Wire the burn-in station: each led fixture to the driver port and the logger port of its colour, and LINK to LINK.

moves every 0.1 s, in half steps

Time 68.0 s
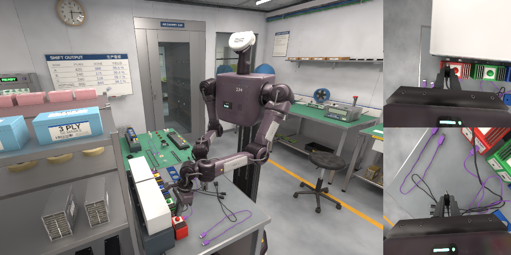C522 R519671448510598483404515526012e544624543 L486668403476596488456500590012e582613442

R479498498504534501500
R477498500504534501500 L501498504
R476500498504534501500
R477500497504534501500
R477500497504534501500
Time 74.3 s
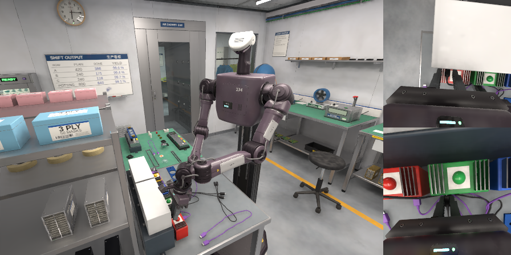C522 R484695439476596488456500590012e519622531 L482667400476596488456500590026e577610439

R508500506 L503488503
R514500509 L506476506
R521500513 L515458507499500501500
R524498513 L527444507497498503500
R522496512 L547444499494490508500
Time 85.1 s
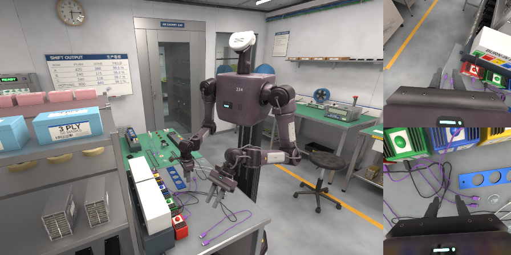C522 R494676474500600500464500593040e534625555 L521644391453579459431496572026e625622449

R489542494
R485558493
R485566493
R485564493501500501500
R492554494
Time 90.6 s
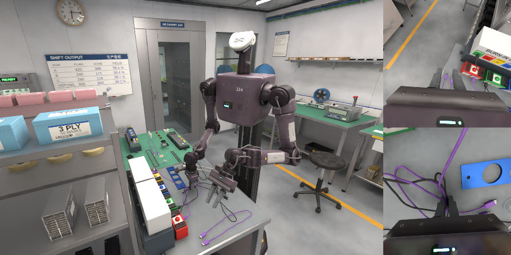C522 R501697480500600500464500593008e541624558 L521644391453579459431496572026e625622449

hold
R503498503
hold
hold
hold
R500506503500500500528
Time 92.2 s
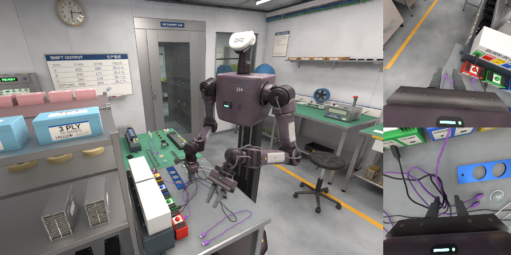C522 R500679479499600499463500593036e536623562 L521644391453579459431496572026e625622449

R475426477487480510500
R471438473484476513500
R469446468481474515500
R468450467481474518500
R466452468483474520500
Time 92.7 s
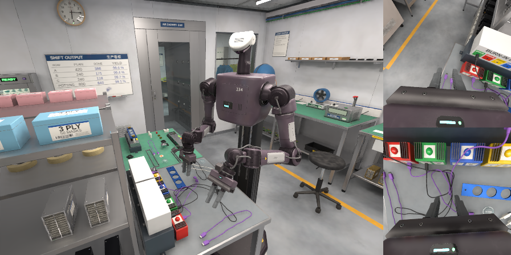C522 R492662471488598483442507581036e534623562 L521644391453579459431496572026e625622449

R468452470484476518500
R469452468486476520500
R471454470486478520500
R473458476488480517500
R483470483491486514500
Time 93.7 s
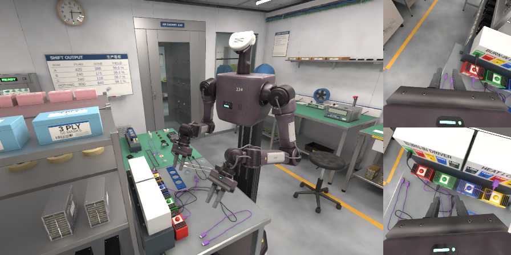C522 R482647461474589463422503562036e532624560 L521644391453579459431496572026e625622449

hold
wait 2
R501498501499496501490 L501498504501498501500
R501496496499492504500 L503498506504494504500
R502494490498484510500 L507498510507486507500
R503494486498476516500 L510498513510480510500
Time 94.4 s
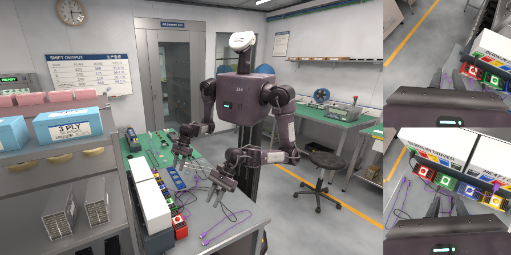C522 R482647459473588461418500557034e532624560 L522644392453578459427492568026e626622451

R504494484498472518500 L511500514514478511500
R504492482497472520500 L511498514515476513500
R503490480497472520500 L510498516517474514500
R504492482498472521500e469496511 L511500517517472514500
R503492483500472520500e462494512 L511500517515472513500
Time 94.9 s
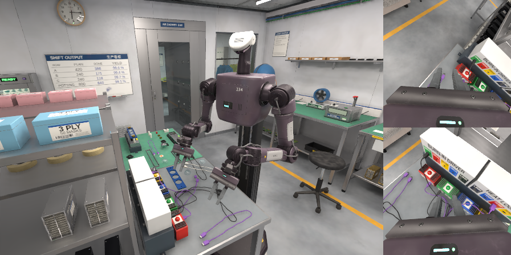C522 R483645454469582452407484533026e526623564 L524644396453579460415473546026e627623459

R504492484498476518500e465492509 L513498516514474514500
R503494489498484513500e476494507 L511498514515474516500
R503496494500490508500e484496501 L513498516517474514500
L511498517515474513500
L510500516515474513500
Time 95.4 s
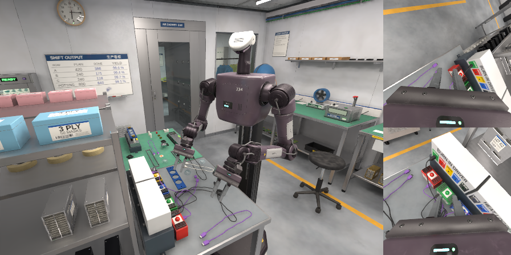C522 R483644451467578447406473519026e519621566 L527644400453579460412456518026e630623465

L511500514517474514500
L513498516517474514500
L511498514513476513500
L510500513513480510500
L508498509510486507500
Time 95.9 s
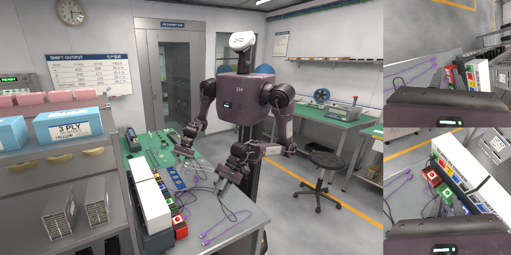C522 R483644451467578447406474519026e519621566 L530644403452579460417445490026e631623472

L506498506504490504500
hold
L501500501
hold
hold
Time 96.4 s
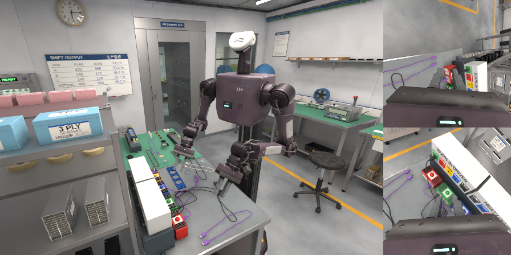C522 R483644451467579447406474519026e519621566 L531644404453578460419444486026e632622471

L501498501501500501500
B494496503
B485488509
B474479516
B465471521
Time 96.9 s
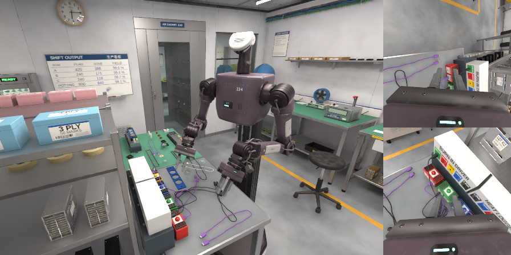C522 R486644454469579447405474517026e519621573 L534644409453579460419443483026e633622482

B458466524
B455463526
B454462527
B455463527
B459466525
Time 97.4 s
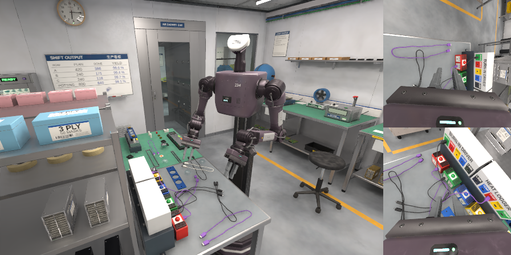C522 R495644479474578444404474507026e516621597 L548643438458578455421443475026e638623519

B465471521
B473478516
B483486511
B493494505
hold
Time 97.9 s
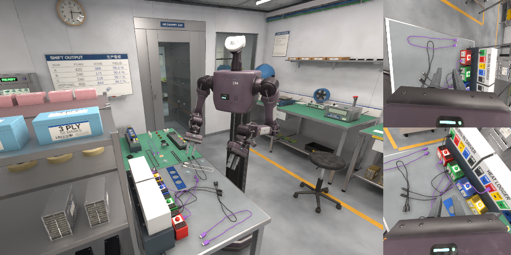C522 R498643492477578442404474502026e513621610 L554643454460578452423443471026e639623539

hold
hold
hold
hold
hold
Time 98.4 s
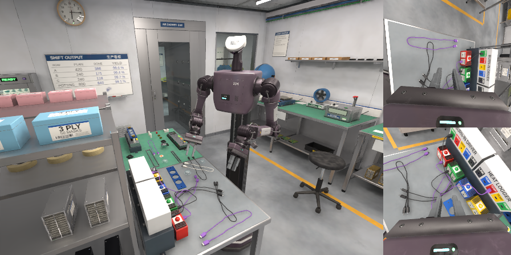C522 R499644490477578442404474502026e513621610 L554644452460578452423443471026e640622539

hold
hold
hold
R508504504501496502500 L501506504502498499500
R517510510505492504500 L498512508505494497500
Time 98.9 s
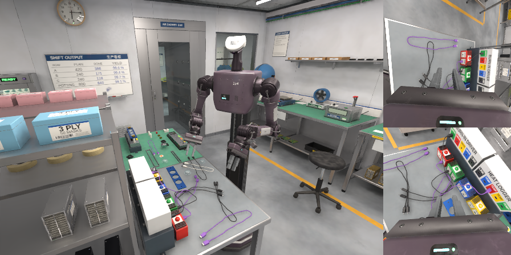C522 R499644490478579442404473501026e513621610 L553644453461579453423444470026e640622538

R530522516507484507500 L493524512513490494500
R539532519511476509500 L490536514516484492500
R546540522515472512500 L490546517519480489500
R552542523515470512500 L491552518520478487500
R553542525515468512500 L489552519520478487500
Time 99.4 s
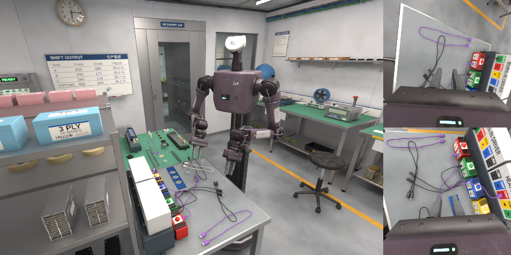C522 R510653495483583447409466476026e506618613 L551655456476589461425457450026e640623524

R553542525512468511500 L489550519519476485500
R553542525512468511500 L487548521519476485500
R553540525512466511500 L489548519518476483500
R549538523511468509500 L490550521516476484500
R545534520509472506500 L489550519516474484500
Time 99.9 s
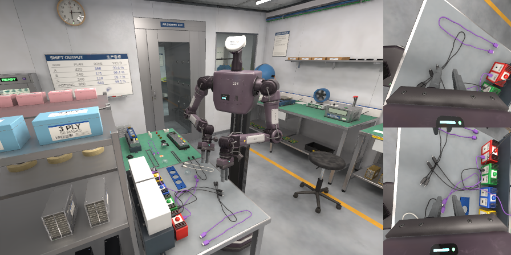C522 R524665501489588453426461445026e499616612 L547670461498596473435478427026e630623513

R533524517508480504500 L489548519515474483500
R519514511504488502500 L487546521512476482500
R511506505 L491542518510478483500
L492536517509480484500
R503498501500500500500 L494526513505486489500
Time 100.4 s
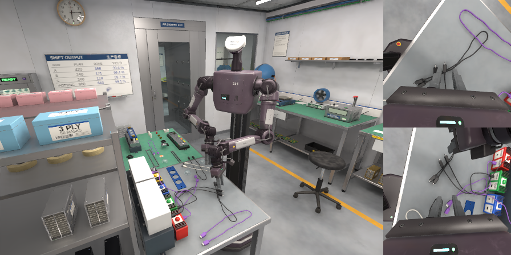C522 R528669504492589455433462437026e498615612 L544683466519597487451498413026e615622510

L497514507503492493500
L501504504
hold
hold
L503500501
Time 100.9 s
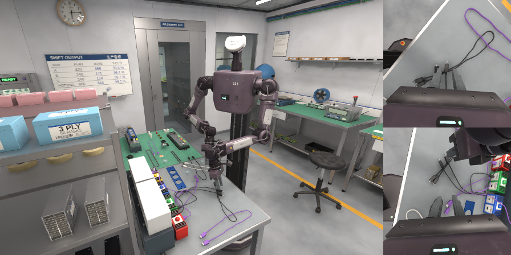C522 R529669504492589455433462437026e498615611 L544685467522597489454500411026e612621509

R501500502
hold
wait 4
R504498499 L503500501
hold
hold
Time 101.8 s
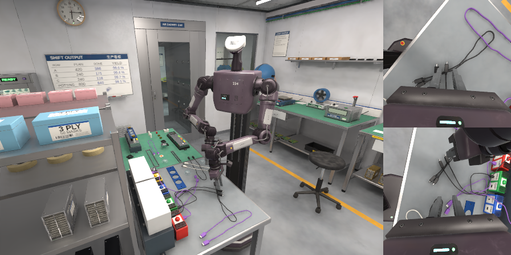C522 R529669503492589455433462437026e498616611 L544685467522597489454500411026e612621509

R504500502 L503498501
hold
L503500501500500500496
L506508501500498500500
L507518500
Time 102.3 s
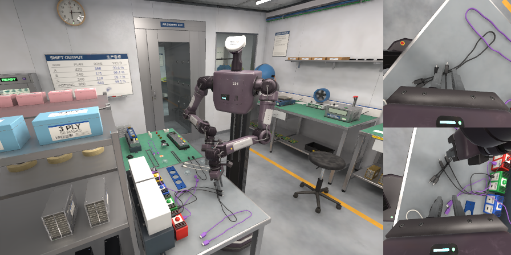C522 R529669503492589455433462437026e498615611 L544686467522597489455500411022e612621510

L509536499500496500500
L512548499
L508546502
L504538502
L496526505
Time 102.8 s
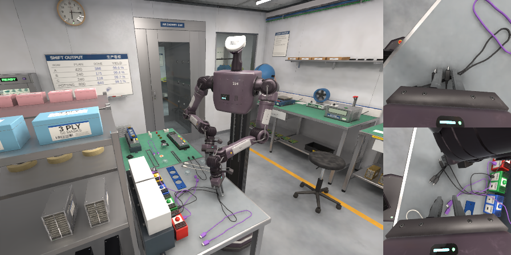C522 R529669504492589455433462437026e498615611 L546698467523597490456501410022e609622513

L492514506
L489504505499498503500
L486502507
L486504507
L487506506501502502478
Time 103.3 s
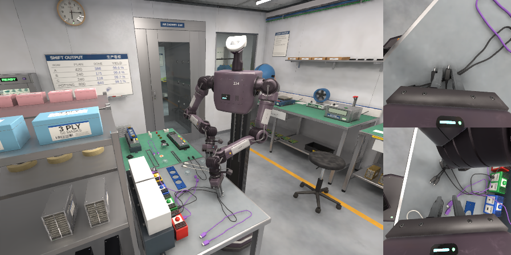C522 R530669503492589455433462436026e498616611 L545699467523597489459500409021e607621513

hold
L490506507501504502500
hold
hold
hold
hold
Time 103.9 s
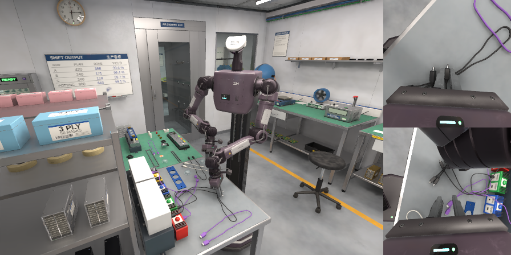C522 R529669503492589455433462437026e498616611 L544699466523597488458499409012e607621513

hold
L497500507503502501511
L501498502500500500500
L501498502
L502496499
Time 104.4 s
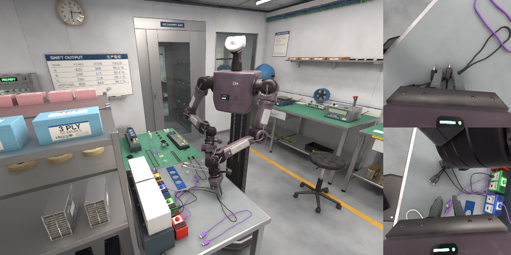C522 R529669504492589455432462437026e498616611 L544699467523596487458498409023e607621513

L509498496
L518498495503502501500
L523500494504502502500
L519502497
L506504501500502500500
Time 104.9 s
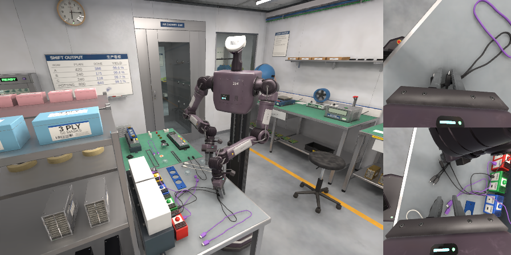C522 R529669504492589455433462437026e498615611 L548699465522597489457500410023e610622514

L490500507
L484498508
L485500510
L487498509
L490498507
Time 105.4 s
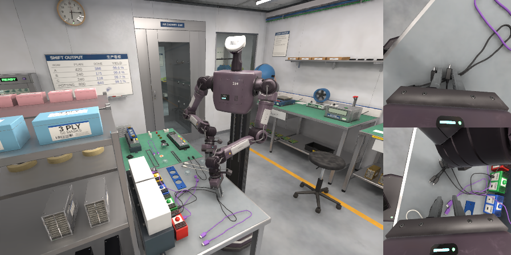C522 R529669503492589455433462437026e498616611 L544699467522597489457500410023e607621513

L495500503
L499502503
hold
L501502502501500502477
hold
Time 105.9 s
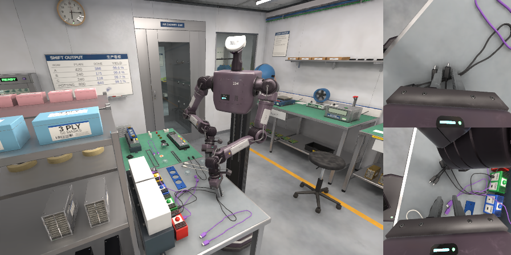C522 R529669504492589455433462437026e498615611 L544700467522597489457500410023e606621514

L501500502
hold
hold
L501500502500500500500
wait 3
L501486502
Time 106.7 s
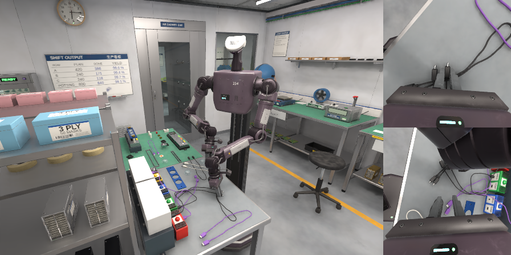C522 R529669504492589455433462437026e498615611 L543700467522597489457500410012e606621514

L501476502499500503500
Re488498489 L503482501
Re471490478
Re466486475
Re467484472
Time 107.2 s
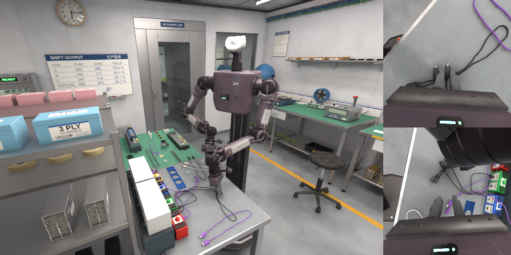C522 R529669504492589455433462437026e492613608 L543697467521597489457499410012e608622513

R503500501e471486471 L500494500498500501500
R506500494504498499500e497502478 L499468496497500507500
R513502487506494498500e531522482 L501440490498500511500
R524506472511490495500e570544472 L502432470497498517500
R530508456517484493500 L502436448495498521500
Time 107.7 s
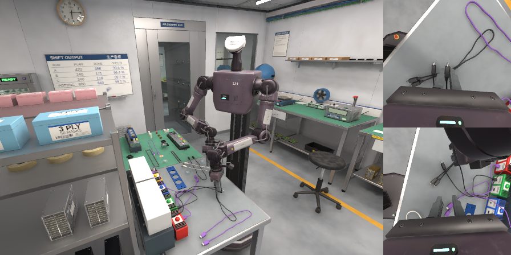C522 R531670500496591459435466432026e495616601 L543686464513598487458494410012e613622513

R535514445520480491500 L498444422493498526500
R539520440521478488500 L495456407493498529500
R541526436522478486500 L496466408492498527500
R543532438522478486500 L498468417492498524500
R539536447518478488500 L499474441493500519500
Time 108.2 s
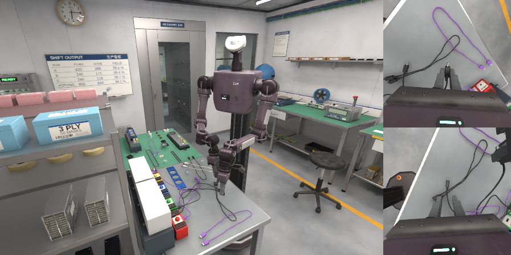C522 R541677482513597480448490415026e521622575 L542674440488598482463478410012e608622517

R533542456514482488500 L498482465495500511500
R522536471509488492500 L498492487
R512524485504492495500 L499496498498500501500
R504512495
R498502501500500500500
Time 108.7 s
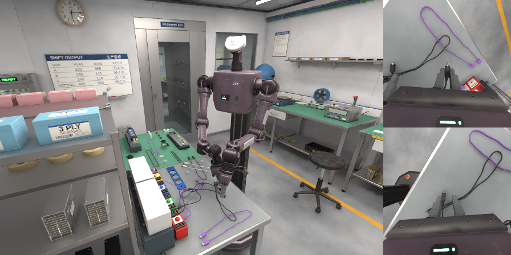C522 R547685474522597490457500410026e521617561 L541672435483596479464475410012e606622517

hold
hold
L501498502
hold
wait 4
R498498504 L499498503
